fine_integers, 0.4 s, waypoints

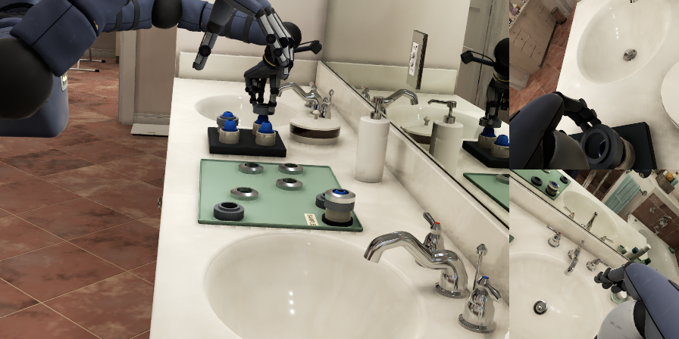R 391 -420 335, 0 0 -100, 98 -20 0, 96, tips 15 -12 123, 21 106 124, 4 106 125, -13 107 122, -28 104 102. L 614 400 99, 0 0 -100, 30 -95 0, 50, tips 15 -13 124, 24 -78 125, 6 -78 125, -10 -43 56, -22 -42 51. Base. Camera 202 -1426 497, 21 93 -29, 98 -19 8
39085,-41962,33519,-24282,-19884,44,9600,1495,-1204,12306,2111,10565,12424,396,10633,12532,-1254,10668,12163,-2815,10436,10223,61361,39984,9916,-31033,-4799,25,5001,1535,-1270,12439,2357,-7762,12534,603,-7779,12534,-1001,-4337,5568,-2192,-4187,5086,0,0,0

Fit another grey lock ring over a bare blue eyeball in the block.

39071,-41978,33511,-24280,-19885,42,9600,1492,-1200,12307,2112,10562,12425,393,10631,12533,-1256,10666,12164,-2816,10434,10224,61355,40031,9112,-31023,-4746,6,3531,1631,-3129,12157,2270,-6824,12418,554,-6833,12321,-1013,-4365,5554,-2153,-4187,5081,-6,0,1
